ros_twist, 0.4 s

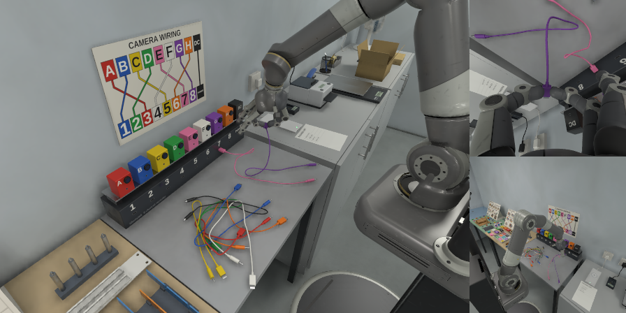R 602 26 1021, 23 -13 -96, 60 80 3, 9, tips 0 -18 159, 30 98 174, 0 14 161, -30 98 175. Base. Camera 1 725 1558, 59 -54 -60, -67 -75 1

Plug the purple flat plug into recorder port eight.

twist: {linear: {x: 0.095, y: 0.034, z: -0.150}, angular: {x: -0.01, y: 0.03, z: 1.42}}
gripper: {position: 0.000}
thumb: {thumb_x: 0.000, thumb_y: 0.000, thumb_z: 0.000}
index: {index_x: 0.000, index_y: 0.000, index_z: 0.000}
middle: {middle_x: 0.000, middle_y: -0.002, middle_z: -0.005}
ring: {ring_x: 0.000, ring_y: -0.003, ring_z: 0.003}
cmd_vel: {linear: {x: 0.000, y: 0.000}, angular: {z: 0.000}}
